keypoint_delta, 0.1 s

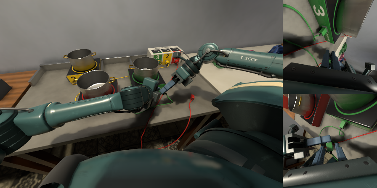R 103 328 343, -65 75 -12, 46 52 71, 34. L 71 338 353, 47 52 71, 27 -85 45, 7. Base. Head -31 46. Camera 442, 0 72 70, 100 0 0

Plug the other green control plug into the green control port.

R495506499515517523484482476 L500500500498506497502494503 B500500500 E501500
